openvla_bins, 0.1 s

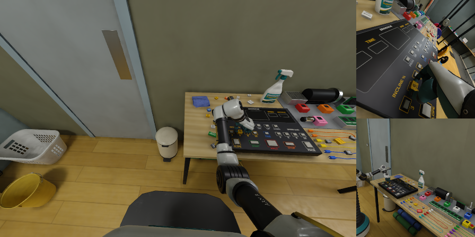R 368 71 717, 2 67 74, 100 2 -5, 12, tips 15 28 124, 15 63 126, 7 45 63, -10 43 56, -22 42 51. Base. Camera 650, 0 -67 -75

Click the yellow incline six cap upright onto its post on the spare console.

128 128 128 128 128 128 0 128 128 128 128 128 128 128 128 128 128 128 128 128 128 128 128 128 128
